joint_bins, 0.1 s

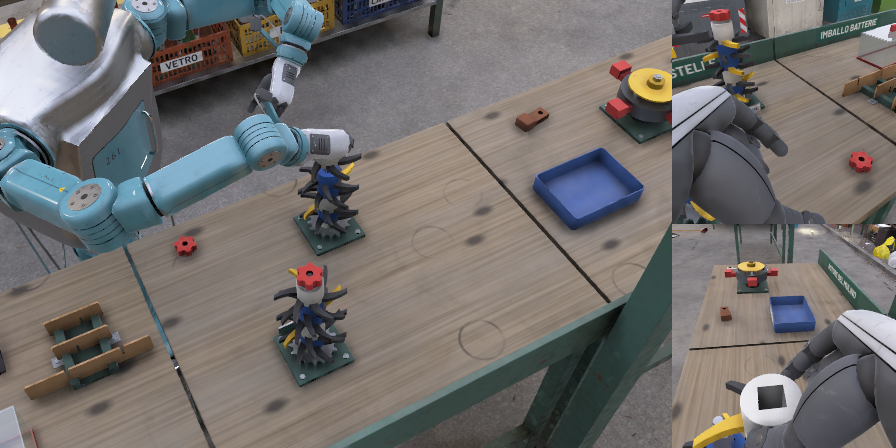R joints 119 22 -87 67 -65 55 -145, 629 14 318, -23 58 -78, 93 38 0, 27, tips 15 17 124, 15 73 125, 6 45 63. L joints 89 57 -61 112 122 -68 13, 419 122 225, -49 -38 -78, -61 80 0, 38, tips 15 -10 124, 15 -83 125, 6 -43 74. Torso joints 207. Base. Camera 1002 -874 1274, -24 59 -77, 93 37 0

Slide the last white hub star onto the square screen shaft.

129 124 127 130 125 125 135 31 128 128 128 128 128 128 128 128 128 128 128 128 128 128 128 128 103 128 128 128 128 128 128 128 128 128 128 128 128 128
